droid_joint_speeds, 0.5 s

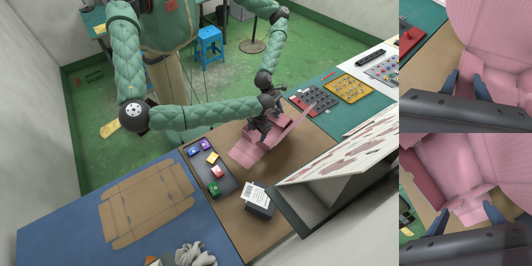R joints 67 38 -87 96 71 -81 -16, 774 -148 108, -1 -1 -100, 97 -26 0, 78. L joints 55 36 -85 106 17 -69 81, 787 65 77, 67 -4 -75, -2 -100 4, 38. Torso joints 837. Base. Camera 990 -685 905, -45 37 -81, 73 68 -9

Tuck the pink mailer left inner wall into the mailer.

[0.03, 0.00, -0.05, 0.00, 0.02, 0.03, -0.38, 0.29, 0.00, 0.00, 0.00, 0.00, 0.00, 0.00, 0.00, 0.66, 0.002, 0.000, 0.000, 0.000]
